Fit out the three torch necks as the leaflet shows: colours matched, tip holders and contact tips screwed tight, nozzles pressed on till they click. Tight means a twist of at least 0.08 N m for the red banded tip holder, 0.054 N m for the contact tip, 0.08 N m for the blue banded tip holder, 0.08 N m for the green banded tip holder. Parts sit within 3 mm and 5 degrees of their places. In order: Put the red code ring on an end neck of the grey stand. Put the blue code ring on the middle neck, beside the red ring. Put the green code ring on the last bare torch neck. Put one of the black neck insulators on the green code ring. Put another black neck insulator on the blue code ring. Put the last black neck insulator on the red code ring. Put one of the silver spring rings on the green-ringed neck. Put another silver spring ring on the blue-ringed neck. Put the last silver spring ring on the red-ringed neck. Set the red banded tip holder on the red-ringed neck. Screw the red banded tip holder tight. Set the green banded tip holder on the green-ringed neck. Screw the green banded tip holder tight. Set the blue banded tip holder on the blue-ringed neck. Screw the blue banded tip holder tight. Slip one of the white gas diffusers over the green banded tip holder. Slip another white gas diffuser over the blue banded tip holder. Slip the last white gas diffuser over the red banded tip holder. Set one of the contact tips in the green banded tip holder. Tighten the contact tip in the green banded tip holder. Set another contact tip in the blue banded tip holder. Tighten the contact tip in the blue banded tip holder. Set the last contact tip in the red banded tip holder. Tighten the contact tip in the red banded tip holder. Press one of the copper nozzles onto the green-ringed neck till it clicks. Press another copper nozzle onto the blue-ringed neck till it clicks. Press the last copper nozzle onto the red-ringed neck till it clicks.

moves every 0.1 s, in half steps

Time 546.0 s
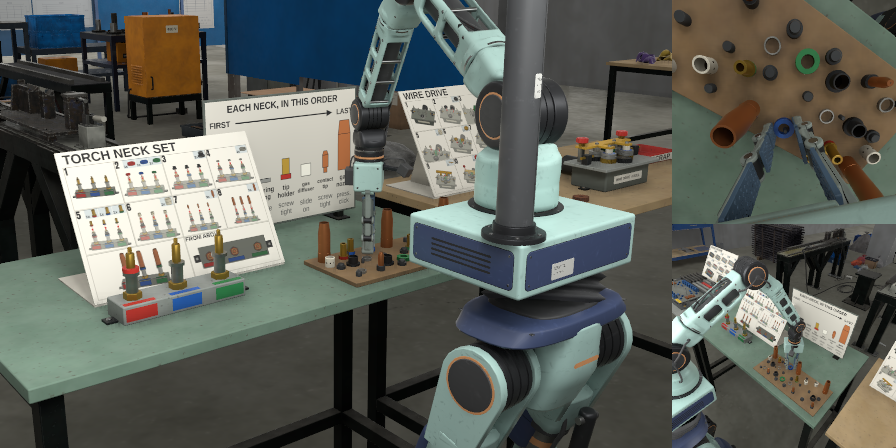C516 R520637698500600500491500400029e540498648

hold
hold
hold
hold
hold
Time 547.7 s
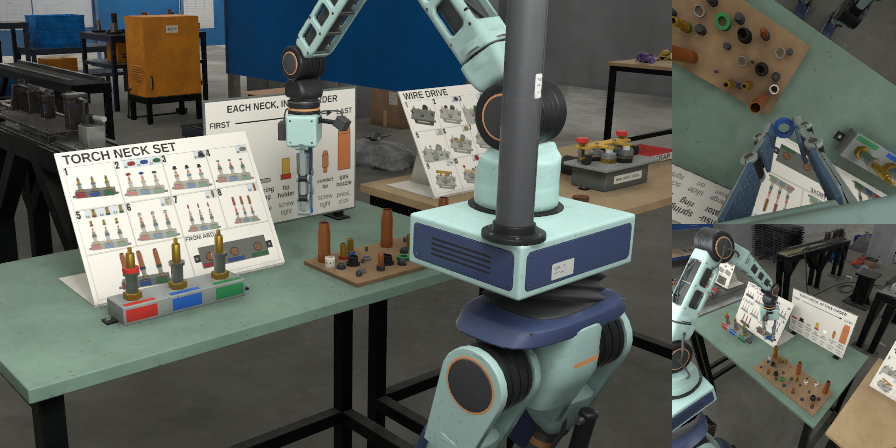C516 R485607669500600500491500400028e531480622

R406476422
R405478420e462502455
R405482420
R403486420
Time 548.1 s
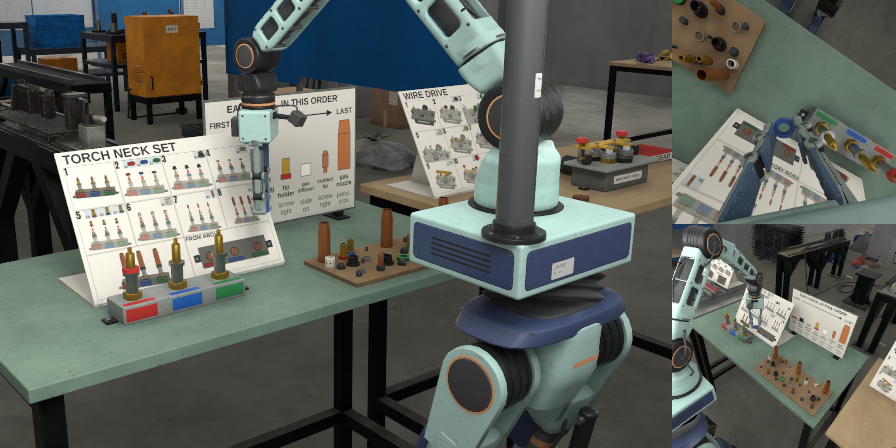C516 R464602651500600500491500400028e523481612

R403488420
R405492420
R403496418
R405500420
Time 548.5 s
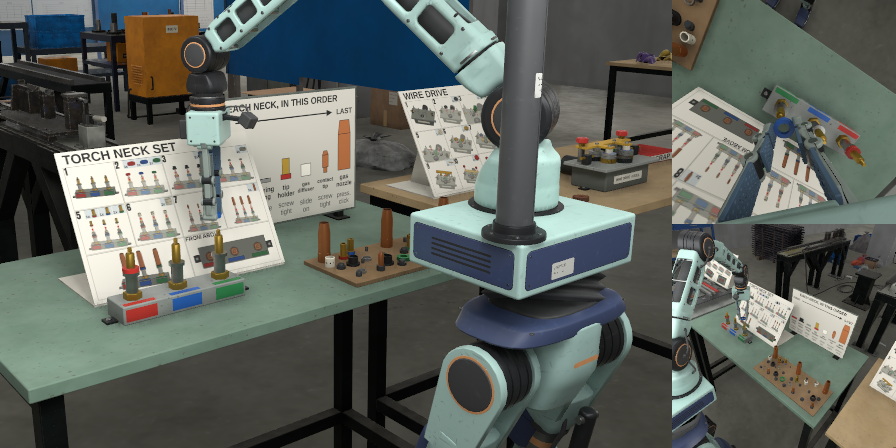C516 R443601634501600500491500400028e513486605

R417506431
R433510443
R458512464
R480512483
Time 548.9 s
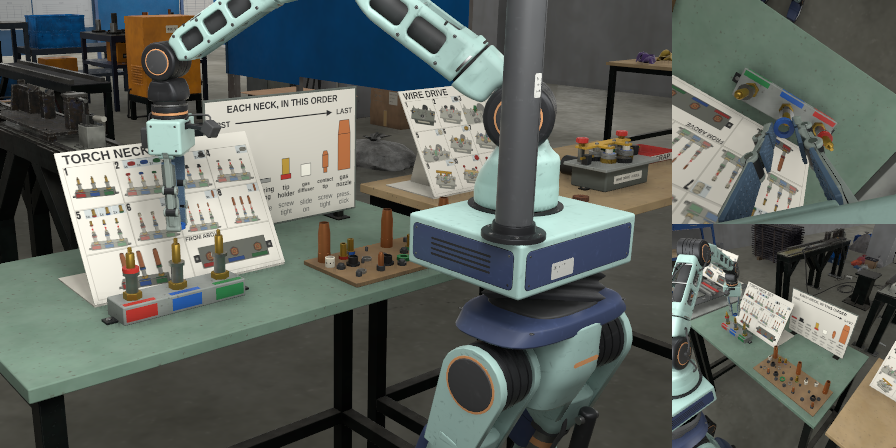C516 R431603624501600500491500400028e505493600

R492508494
R498504499
hold
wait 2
R500500500
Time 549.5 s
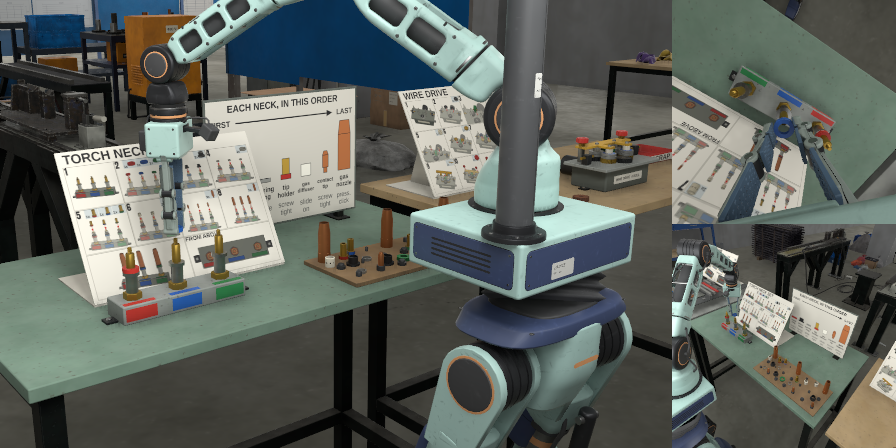C516 R430604623500600500491500400028e504494600

R500506500
R500514500
R500522500
R502526499
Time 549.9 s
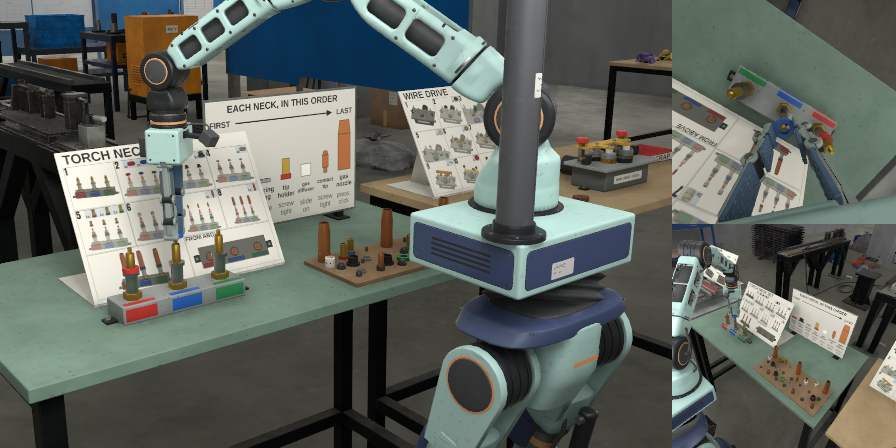C516 R430607623500600500491500400028e504495600

R502532499
R500538500
R498538501
R500536500
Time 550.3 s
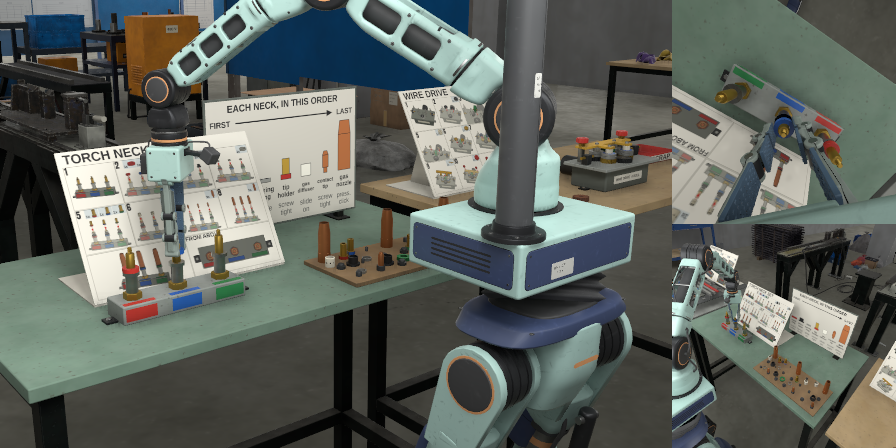C516 R430615623500600500491500400028e501499601

R500528500
R500516500
R500506500
hold
hold
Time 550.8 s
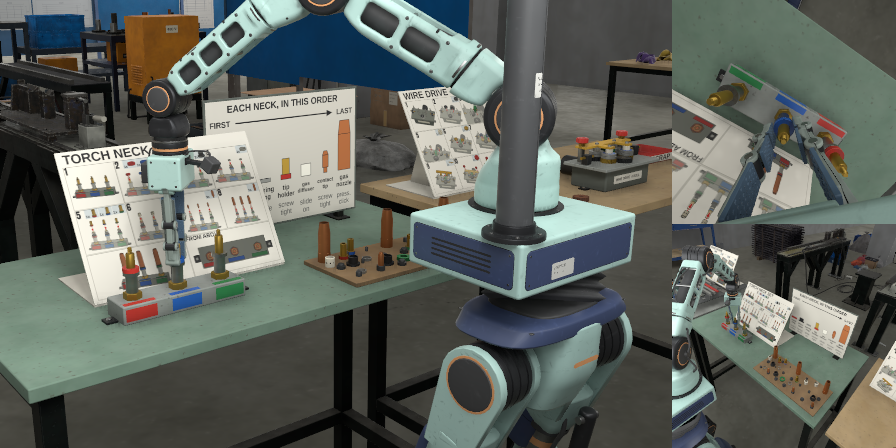C516 R430618623500600500491500400028e500501601

R500500500500502500511
hold
hold
hold
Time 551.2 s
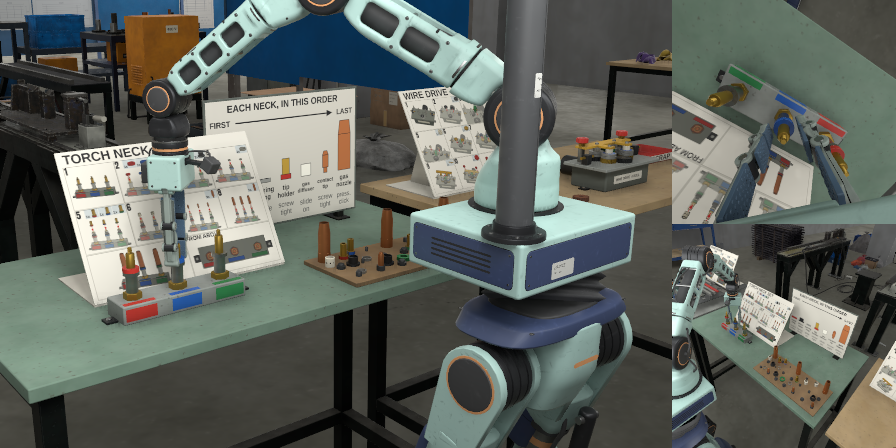C516 R430618623500600500490500400039e500501601

R501492502500498500500
R502476501500496500500
R512456507500494500500
R527438515500488500500
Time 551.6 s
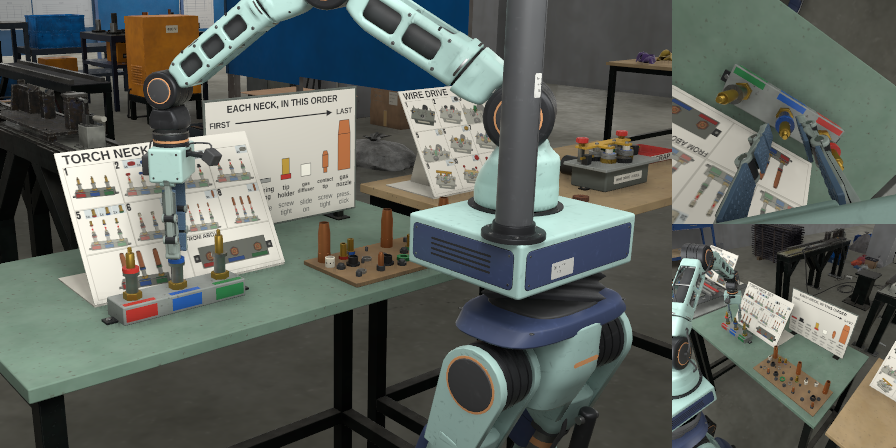C516 R431613624500600500493500400039e502497601

R553438530500484500500
R581450547500480500500e558438512
R598472556499478498500
R608488562499478498500
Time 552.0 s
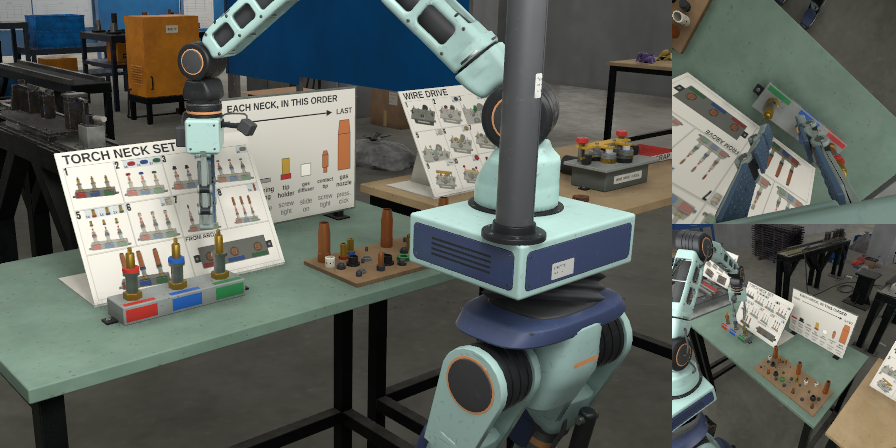C516 R447603633499600500508500400039e515485604

R608504562499480498500
R610514561499478498500
R608520562499478498500
R611524563499478498500
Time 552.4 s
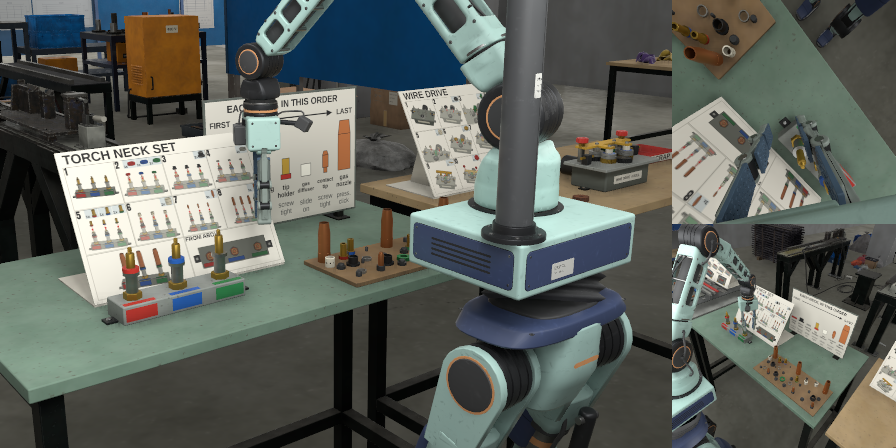C516 R471605646500600500524500403039e527477611

R608528560500478500500
R608532562500478500500
R608536562501478498500
R608538562501478498500
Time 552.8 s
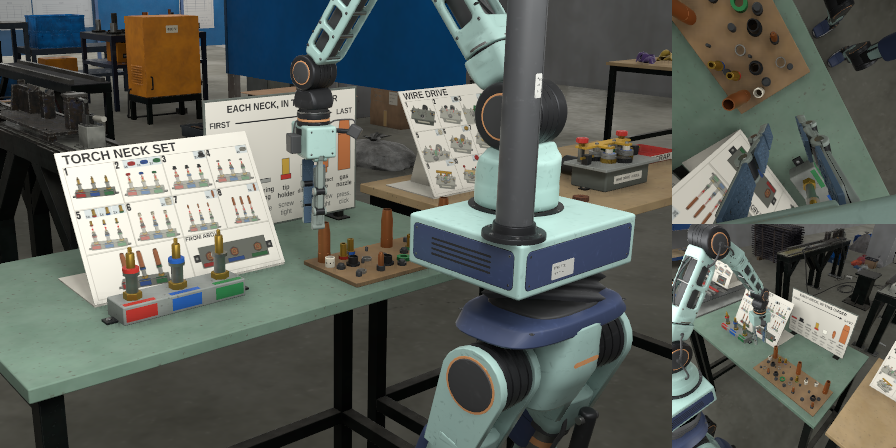C516 R495612659500600500540500408039e537476620

R605540559500478500500
R607542558500478500500
R605542559502478499500
R603544557501478498500
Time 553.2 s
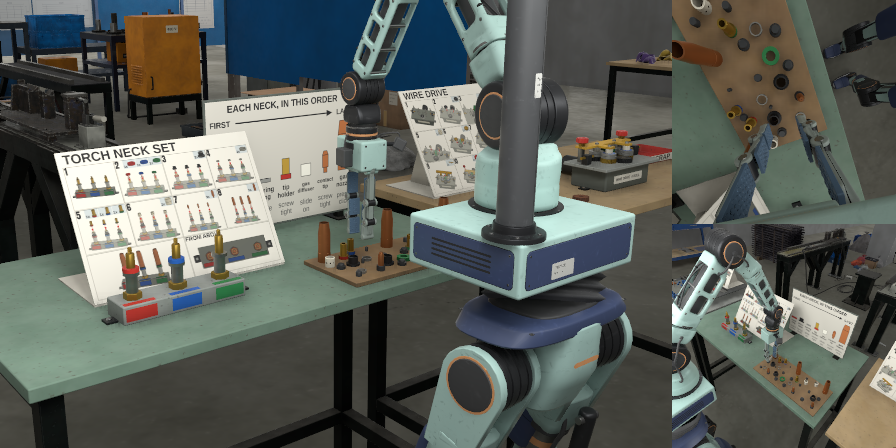C516 R518621672499600500555500417039e547479632

R598544554501480498500
R585542548500486500500
R562534534500492500500
R537522520502496499500
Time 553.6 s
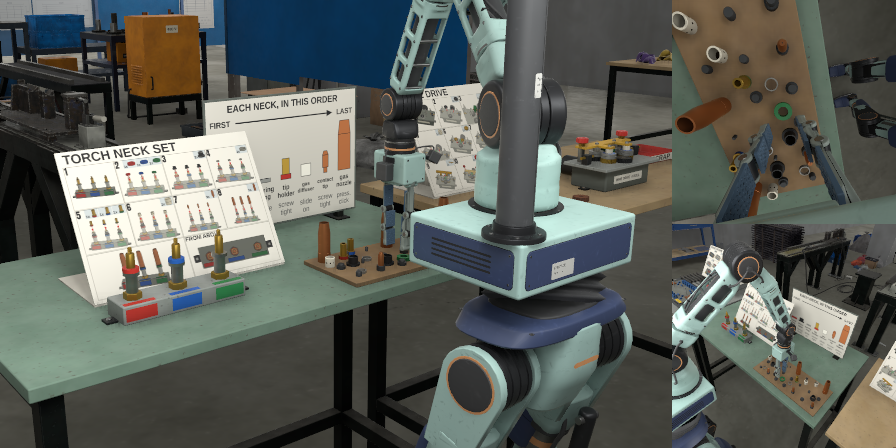C516 R536630682499600499564500423039e557485643

R517510509
R507504504
R502502501
hold
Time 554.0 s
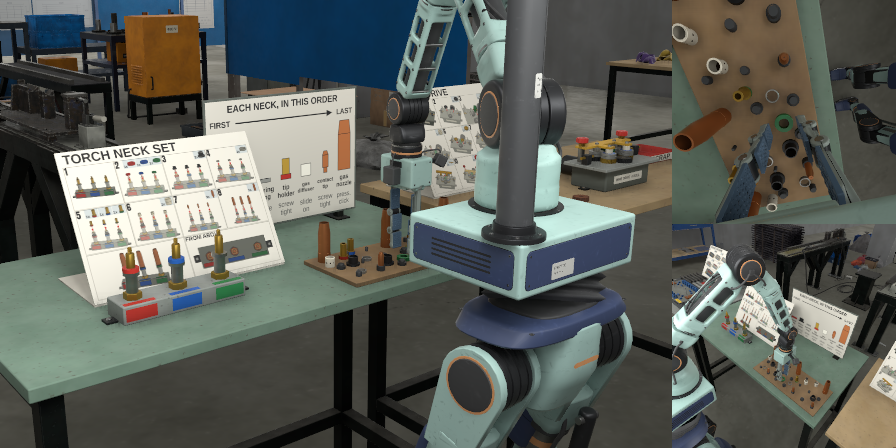C516 R538631683499600500565500424039e558486644

hold
R500510500
R500520500
R500522500
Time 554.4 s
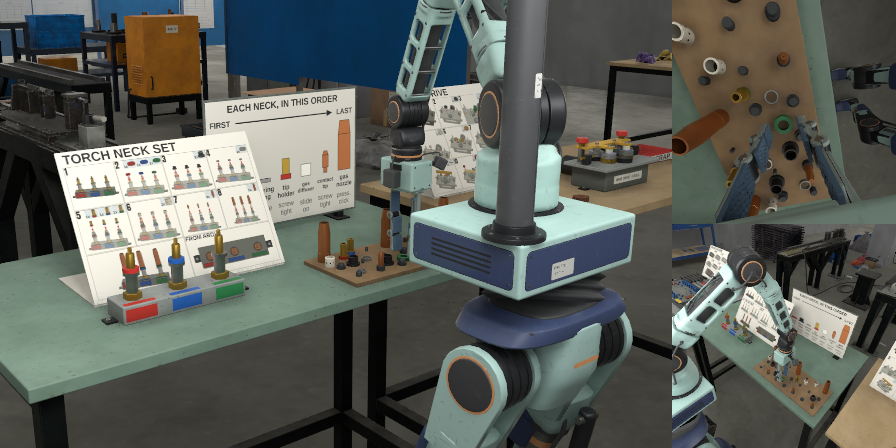C516 R538633683500600500565500424039e557487645

R500518500
R500514500
R500508500
hold
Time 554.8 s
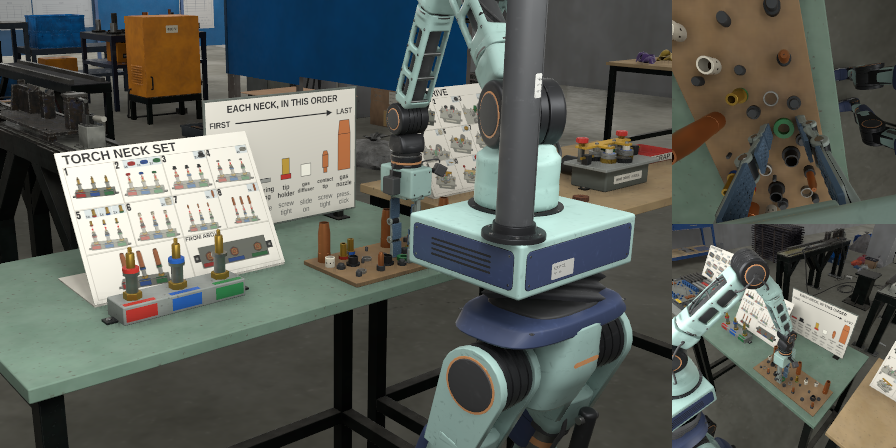C516 R538636683500600500565500424039e556489647

hold
R500500500500500500479
hold
hold
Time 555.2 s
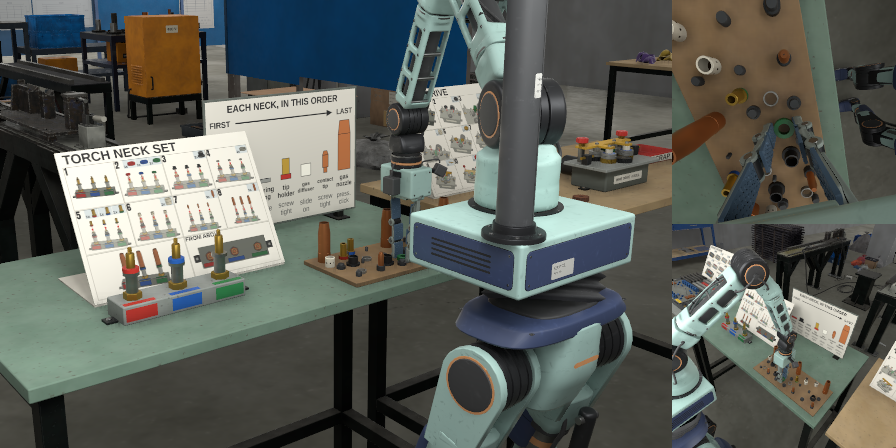C516 R538636683500600500565500424029e556489647

hold
hold
hold
hold
hold
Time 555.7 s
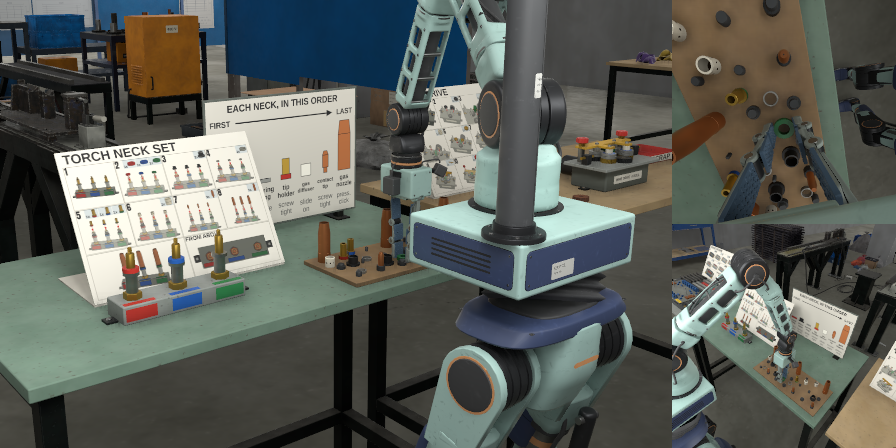C516 R538636683500600500565500424028e556489647

R500488500e495492491
R498472499
R486454494500506500500
R470444484500514500500
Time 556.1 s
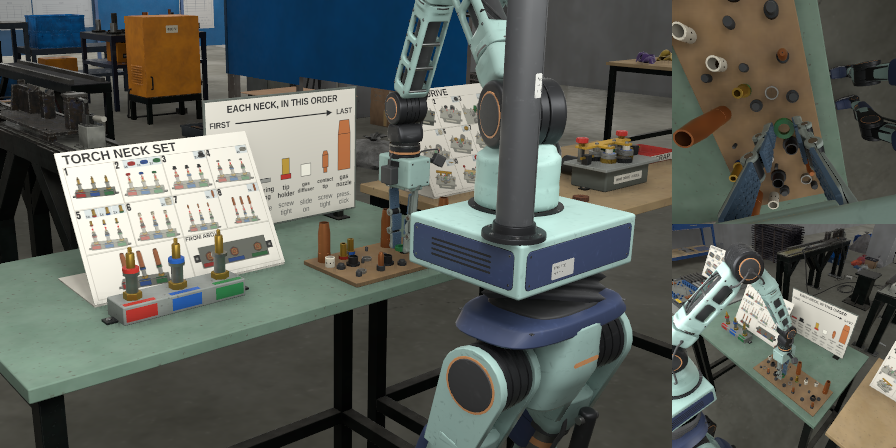C516 R536629683499600501562501422028e556485643

R439438470499520498500
R412440455498526499500
R394448446498528501500
R392458445500528500500
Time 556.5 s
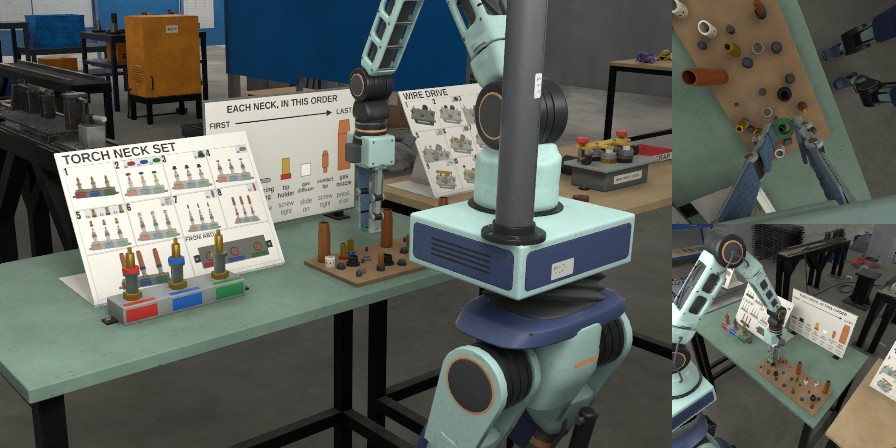C516 R517617673500600500546500411028e548478631

R389464443500528500500
R387468442498528501500
R387472442498528501500
R387476442498528501500
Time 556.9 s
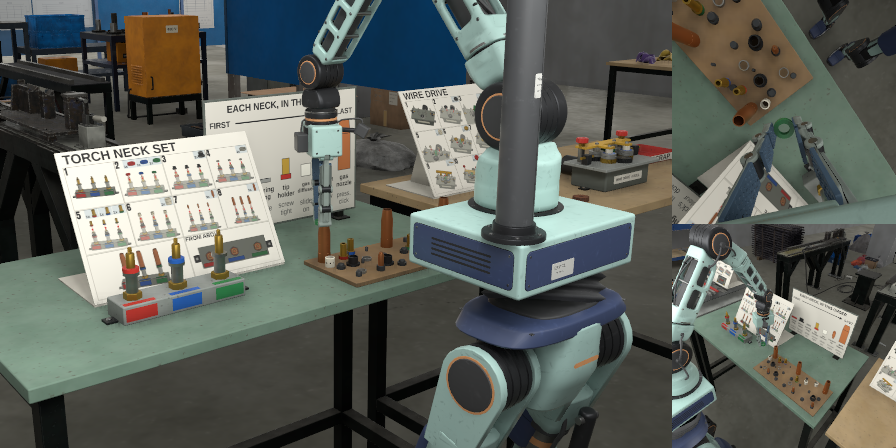C516 R493610660501600500526500403028e537476620

R384478441501528502500
R384480439501528502500
R386482440501528502500
R387484442500528500500e443524463
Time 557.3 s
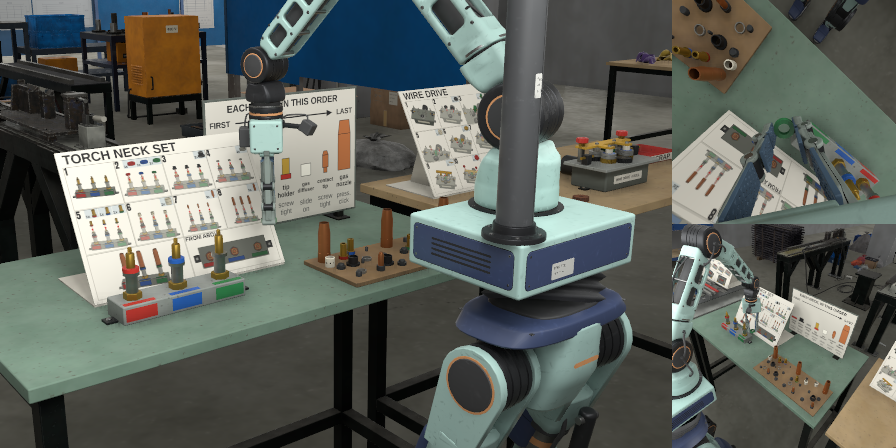C516 R468606647501600500505500400028e525479612

R392488446500526500500e445528464
R402492450501522502500e451530469
R433498464499514502500
R460500478
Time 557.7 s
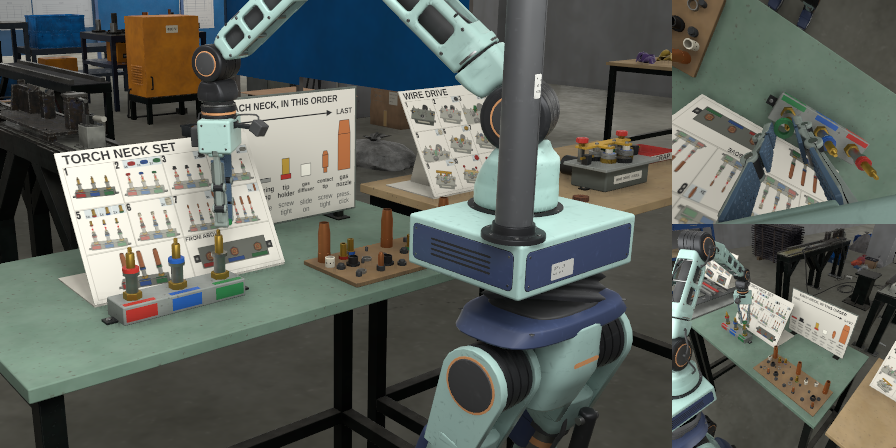C516 R450605638501600500490500400028e514485606

R481502491
R493502496
hold
hold
hold
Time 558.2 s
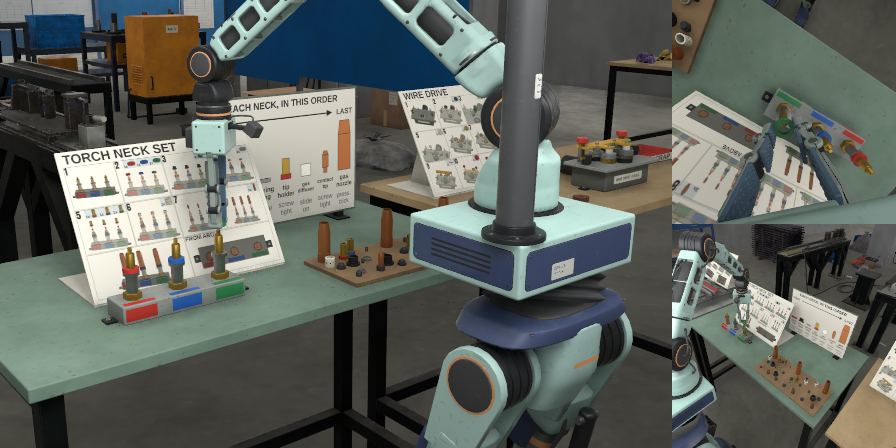C516 R448605637500600499491499400028e513487605

hold
R501508502
R501516502
R500524500
R500528500
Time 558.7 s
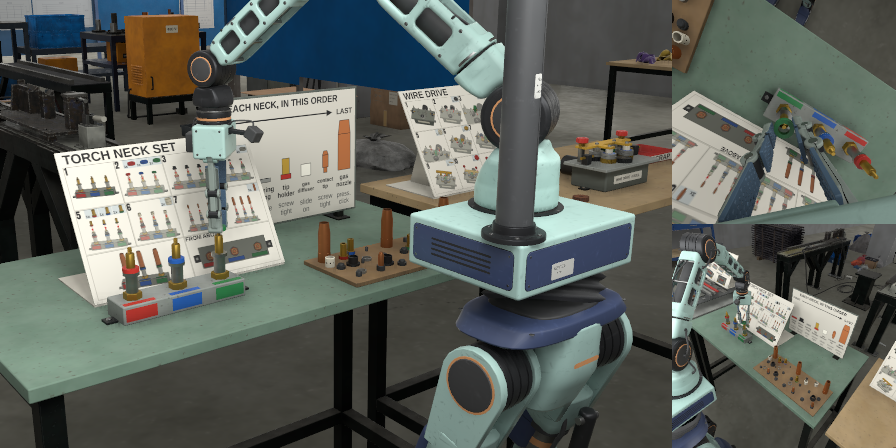C516 R448608637500600499491499400028e512488606

R500534500
R500538500
R500536500
R500528500
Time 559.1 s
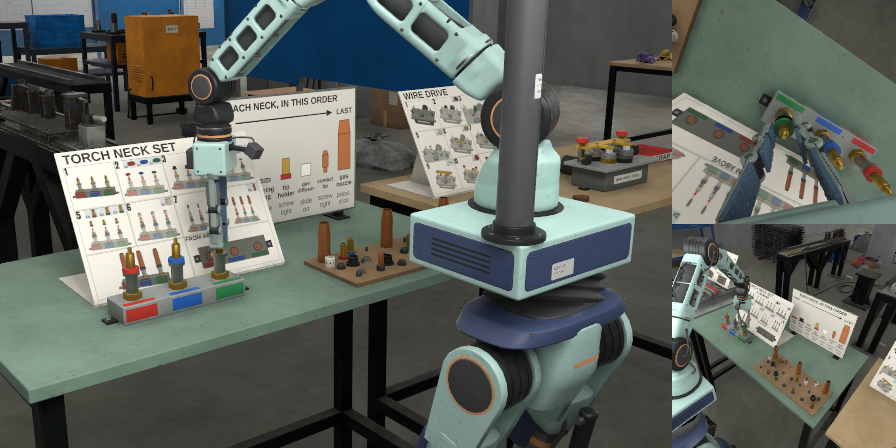C516 R448615637500600499491499400028e509491607

R500516500
R500508500
R500504500
hold
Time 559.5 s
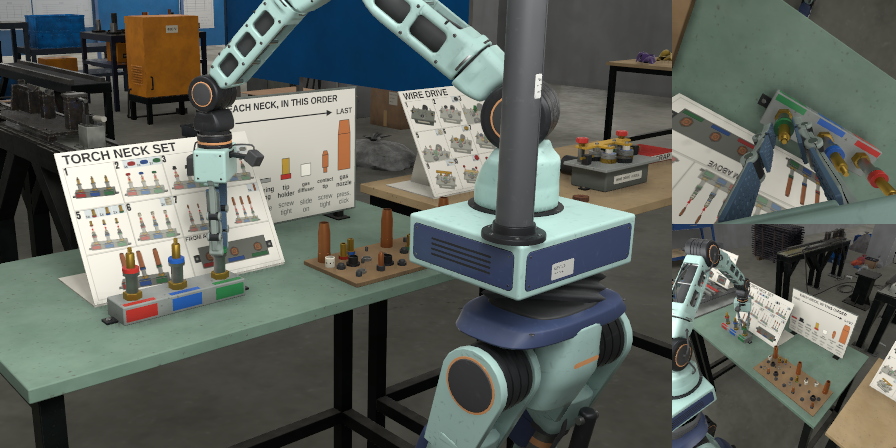C516 R448618637500600499491499400028e508493608

hold
R500500500500500500510
hold
hold
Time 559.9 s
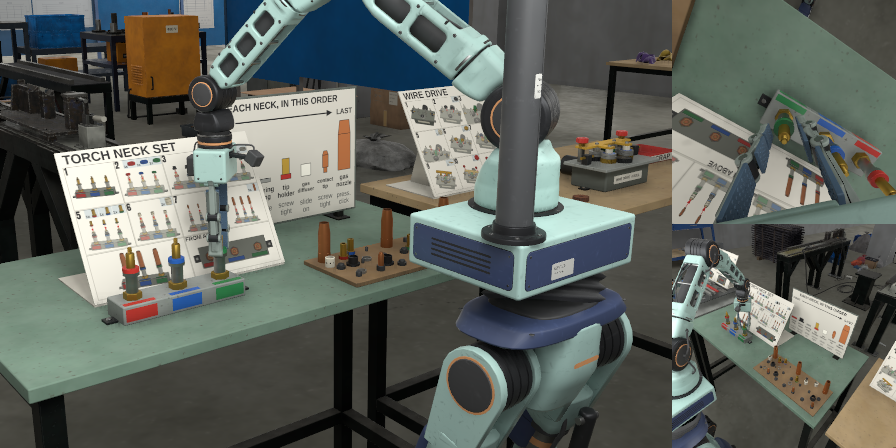C516 R448618637500600499491499400038e508493608

hold
R500496500
R500484500
R502468501
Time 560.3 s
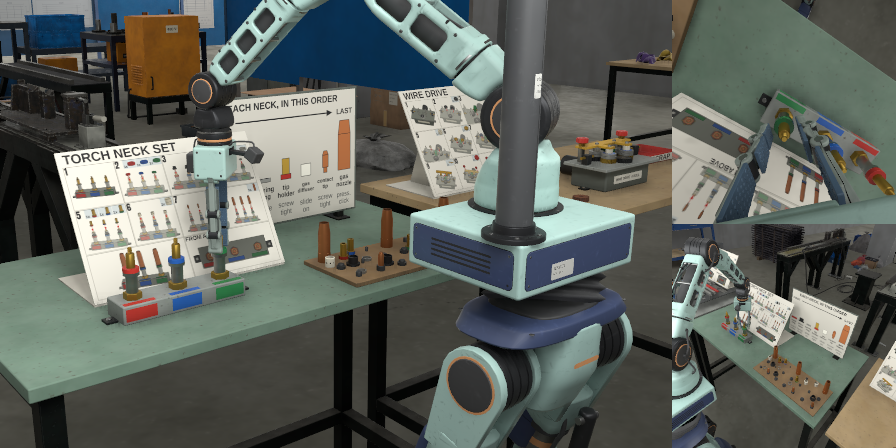C516 R448616637500600500491500400038e509492607

R512456505500496500500
R529454512500494500497
R560462528500490500500
R588474543500486500500
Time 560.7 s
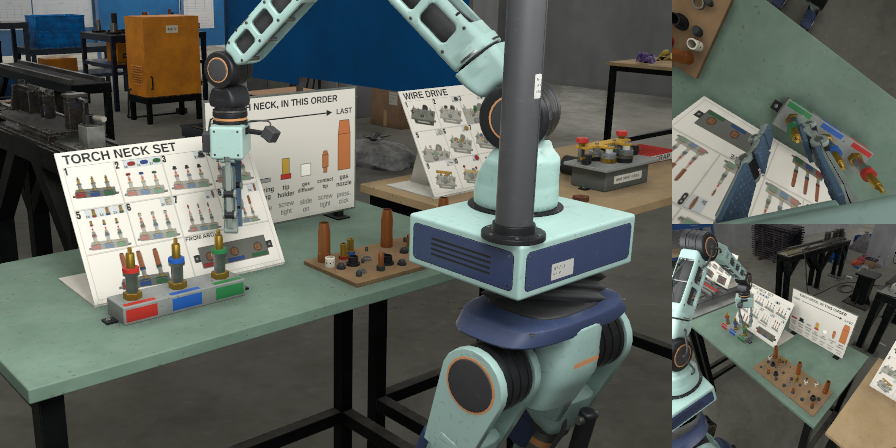C516 R457607642499600500497500400039e516485608

R606486554500484500500
R615494556499482498500
R615502556499482498497
R617508557499482498497
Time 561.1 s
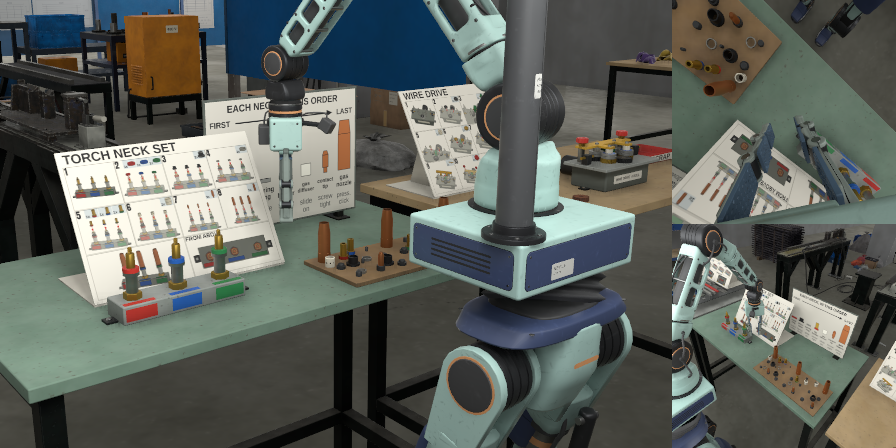C516 R482606654499600500510500401033e530476613

R615514556499482498500
R615520556501482498500
R612528554501482498500e536496531
R610534553500484500500e534504538
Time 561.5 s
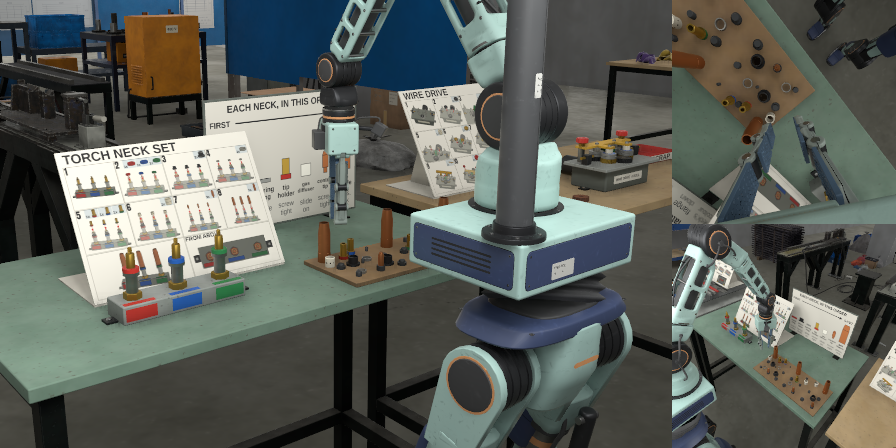C516 R507611665499600500524500403033e541474620

R607544552500484500500
R604556548501482498497
R580564539501488498500
R559568529499494498500
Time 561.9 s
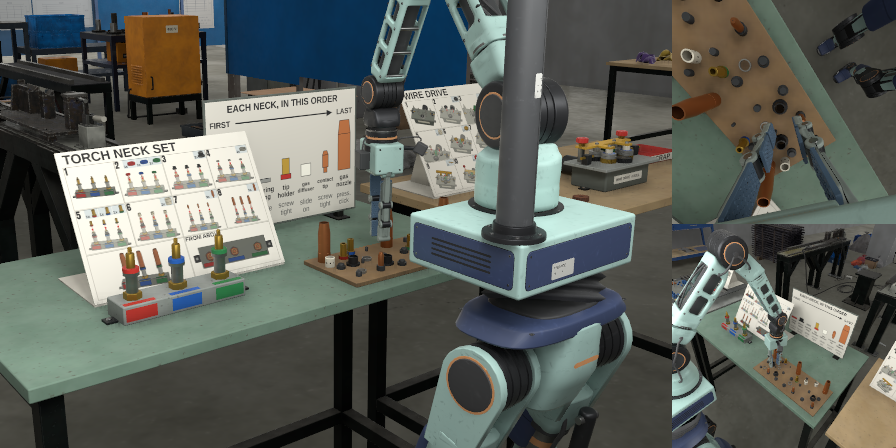C516 R526624675500600499534500406030e548479632

R529550514500496500500
R512530505502498499500
R502514501
R500506500
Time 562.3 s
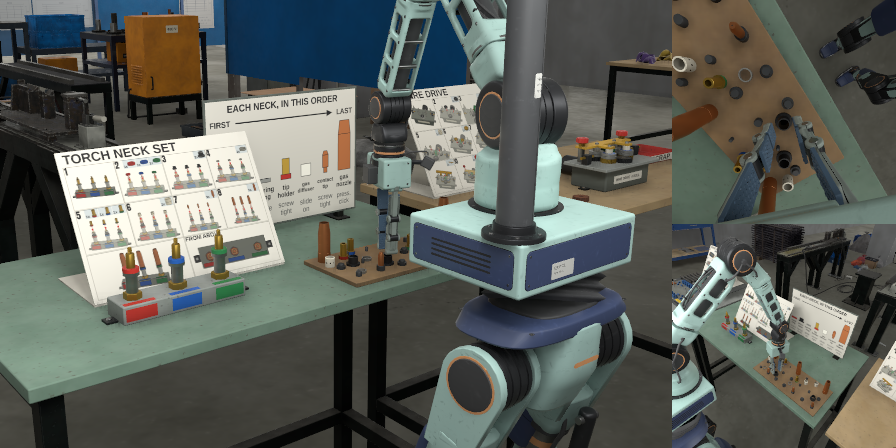C516 R529630676500600500535500406030e548483638

R500502500
hold
hold
hold
R500510500
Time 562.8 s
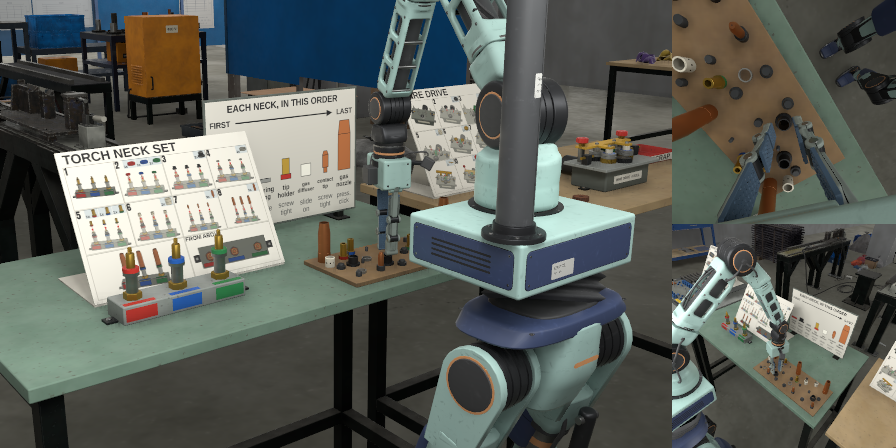C516 R529630676500600500535500406030e547483638

R500520500
R500522500
R500518500
R500512500
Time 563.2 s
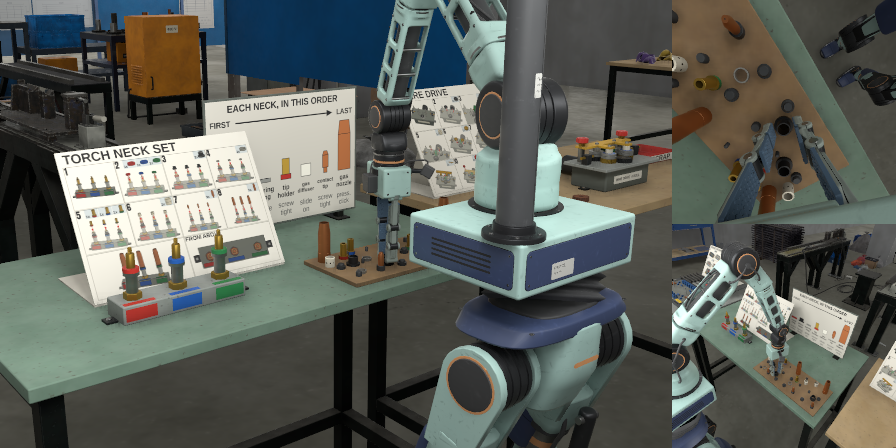C516 R529634676500600500535500406030e546486641

R500508500
hold
R500500500
R500500500500500500470
hold
